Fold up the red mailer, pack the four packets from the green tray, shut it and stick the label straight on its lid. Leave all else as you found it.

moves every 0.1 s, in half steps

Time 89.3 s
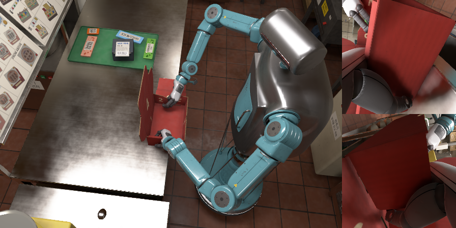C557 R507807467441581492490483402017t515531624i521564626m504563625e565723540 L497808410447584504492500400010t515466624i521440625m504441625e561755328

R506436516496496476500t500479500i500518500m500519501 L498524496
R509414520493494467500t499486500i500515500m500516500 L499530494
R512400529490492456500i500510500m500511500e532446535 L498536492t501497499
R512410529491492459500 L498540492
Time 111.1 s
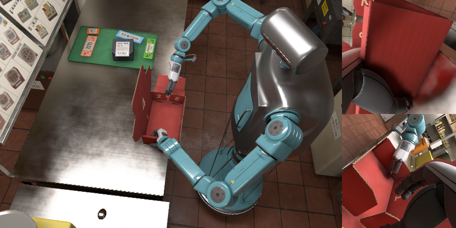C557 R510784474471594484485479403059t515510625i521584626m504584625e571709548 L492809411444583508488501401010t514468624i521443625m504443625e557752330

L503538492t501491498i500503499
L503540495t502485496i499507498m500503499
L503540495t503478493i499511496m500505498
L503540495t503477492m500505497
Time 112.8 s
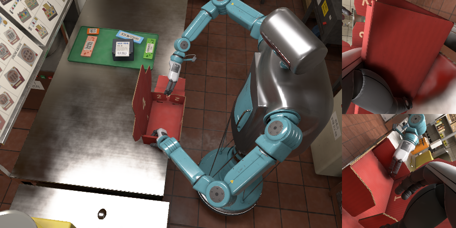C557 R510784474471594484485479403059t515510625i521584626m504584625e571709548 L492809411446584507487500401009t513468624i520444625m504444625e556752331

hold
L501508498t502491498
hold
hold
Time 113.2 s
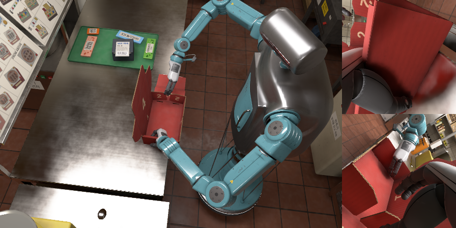C557 R510783474471594484485479403059t515510625i521584626m504584625e571709548 L492809411447584507487500401007t514467624i520445624m504444624e556752331

Lt502494498i500502499
Lt501498499i500501500
Lt500501500i500499500m500499500
Lt500501500i500499500m500498500
Lt500502500i500498500m500497500
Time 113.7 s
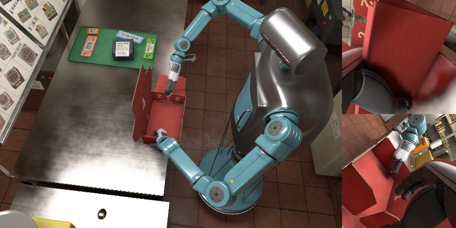C557 R510784474471594484485479403059t515510625i521584626m504584625e571709548 L492809411447584507487500401010t513469625i520444625m504444624e556752331

L499506497t500502500i500497500m500497500
L499506497500500500500t501505499i500493500m500493500
Lt502505500i500491500m500492501
Li501490500m500493501
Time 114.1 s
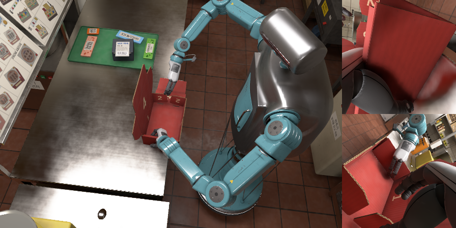C557 R510784474471594484485479403059t515510625i521584626m504584625e571709548 L492809411447584507487500401022t514473624i520436625m504437624e556752331

Lt501501500i501492500
hold
Li500501501
Lm500499500
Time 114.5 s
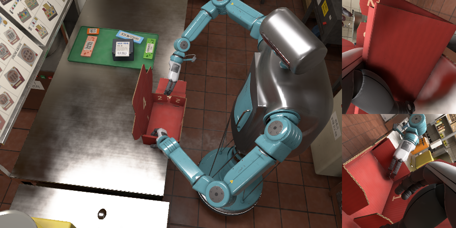C557 R510784474471594484485479403059t515510625i521584626m504584625e571709548 L492809411447584507487500401028t515474624i521429625m504433625e556752331

Li500504500
L499504497m501499501
L499500497500500500500m501500500
L499496497i500502500
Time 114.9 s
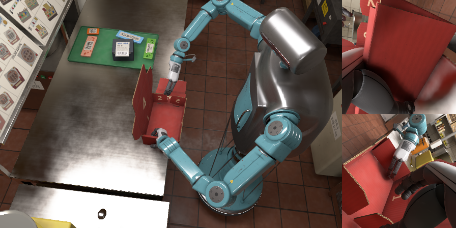C557 R509784474471594484485479403059t515510625i521584626m504584625e571709548 L492809411447585507487500401027t515474624i521432625m505432625e556752331

L498490499501500498500m500501500
L497488501499500497500i500501500
Lt501495499i500503499m500501499
Lt501491498i500505498m500503499
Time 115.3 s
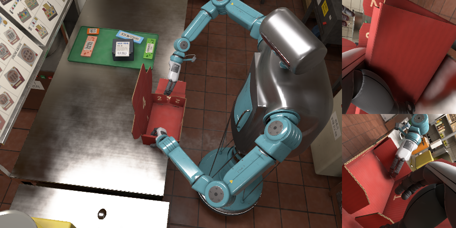C557 R509784474471594484485479403059t515510625i521584626m504584625e571709548 L492807411448585507487500401026t515474624i521432625m505433625e555751330

L502500501t501492499i500505499m500502499
hold
Lt500496499
Lt500498499m500501500
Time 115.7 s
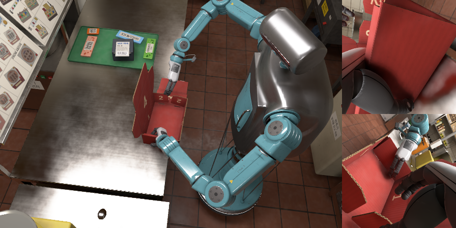C557 R509784474471594484485479403059t515510625i521584626m504584625e571709548 L492807411448585507487500401021t515470624i521435625m505434624e555751330

R501500498501500503500t500506500i500495500m500494500 L499500497t500495499i499504499m500502500
R505496496502502508500t500512500i500490500m500489500 L499500497500502500500t500490497i499507498m500503499
R509494494501504513500t500512500i500489500m500488500 L499500494m500503499
R509492494503506514500t500511500i500488500m500488500 L500500496502504501500t501490497i500506498m500503499
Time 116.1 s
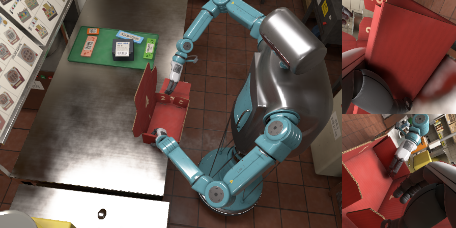C557 R510783473465593486485479403039t515520625i521574626m504574625e571707548 L492807411448585507486500401015t514467623i521438624m505436624e555751330

R507494493503506514500t500510500i500487500m500488500 L502500494i500505499m500503500
R507498493502506515500t500510500i500494500m500493500 L502500494500502500500t502493499
R502514494504506517500t500504500i500494500m500495500 L500500496500502500500m500503499
R492536495506506520500t500504500m500497500 Lt502492498i500505499m500504499
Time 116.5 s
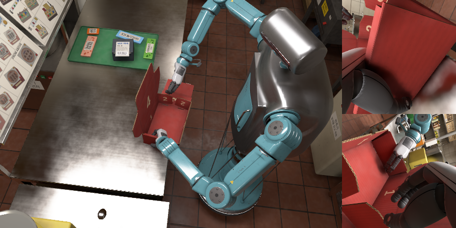C557 R511784472454588490483480404020t515529625i521564626m504564625e569700546 L492807410448585508484500401013t515466623i521439624m505438624e556750329

R484554495509504523500t500503499i500495499e464514470
R483564496508504524500t500502500i500499500e469544473 Lt501491498i500505499
R485564498507504523500e482558484 Lm500503499
R488556500506504520500e494564491 Li500504499m500504499
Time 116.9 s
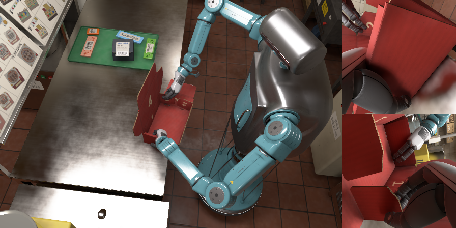C557 R507797471439579496483482403016t515531625i521562626m504563625e562707540 L492807410448585508484500401008t515463623i521441624m505439624e556750329

R490548501504504517500e504564498 Lt502493498
R492544502502504515500e512562503 Li500504499m500505499
R494536501502502511500e510552499 Lt502493498
R497518501503500507500
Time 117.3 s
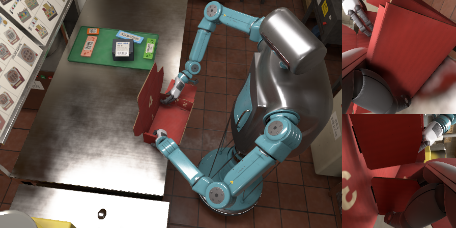C557 R505805472432574499483483403016t515531625i521563626m504562625e564720540 L492807410448585509484500401007t515463623i521443624m505441625e556750329

R500504500501500503500 Lt501492498i499504499
Lm500505498
R500500500
R500500500499502497500 Lt502491497i500504499
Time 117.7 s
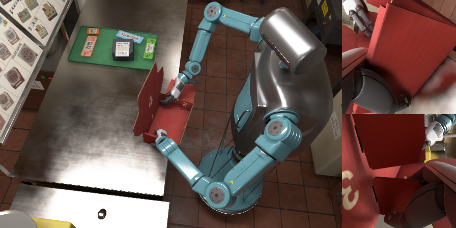C557 R505805472432573499483482403016t515531625i521563626m504562625e564720540 L492807410448585509484500401006t514463623i521443624m504441624e556750329

R500500496503508488500 Lm500505498
R503502495507516478500
R503508495506518475500
R504516498505514477500
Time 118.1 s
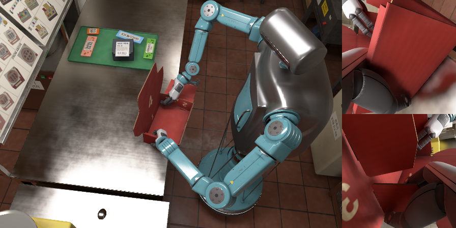C557 R506806471443582508471489405016t515531625i521563626m504562625e558714535 L492807410448585509484500401006t515463623i521443624m504441625e556750329

R504528500502508485500
R500534500499502490500
R487526501499494494500
R473518509501486498500i501501500
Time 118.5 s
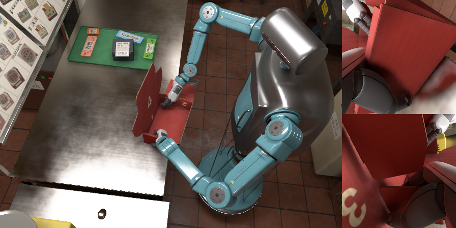C557 R505810471448585507471491405015t514531625i520560625m504562625e556715532 L492807409448585508484500401006t515463623i521443624m504441625e556750329

R459518512501484498500i501503501
R455518514501484498500t502500500
R458518514501484498500i501505501 Lt500490497m500505498
R461518516502486501500t503500500i502506502 L499498502
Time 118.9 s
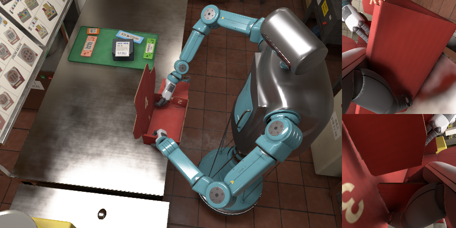C557 R497810471448585500483490402014t513532624i521559624m504562625e559721534 L492807409448585508485500401006t516464624i521444624m504443624e555750330

R473518516503492499500i502506502 Lm500503499
R487518513503498499500t503499500i502506502 Lt500488496
Rt503499500i502507502 Lt499487496m500503499
hold
